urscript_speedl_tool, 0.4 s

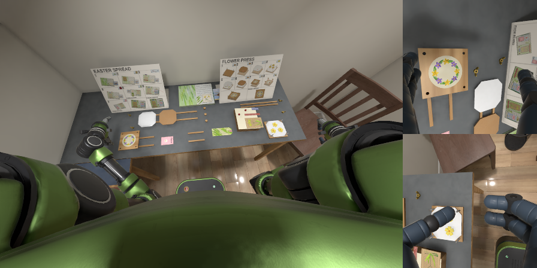R 625 639 290, 39 88 27, 21 20 -96, 34, tips 0 -26 130, 12 25 130, -12 24 130. L -523 688 329, -30 87 38, -2 -40 91, 126, tips 0 75 145, 12 -74 147, -12 -74 147. Base. Camera 851, 0 91 41, 100 0 0

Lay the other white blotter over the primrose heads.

speedl(in_tool([-0.005, 0.003, -0.011, 0.00, 0.01, 0.00]), a=5) # right
rq_move(186) # right
set_thumb([0.000, 0.000, 0.000]) # right
set_index([0.000, 0.000, 0.000]) # right
set_middle([0.000, 0.000, 0.000]) # right
speedl(in_tool([0.008, -0.006, 0.001, 0.00, -0.01, -0.01]), a=5) # left
rq_move(0) # left
set_thumb([0.000, 0.000, 0.000]) # left
set_index([0.000, 0.000, 0.000]) # left
set_middle([0.000, 0.000, 0.000]) # left
set_base([0.027, -0.042, 0.005])
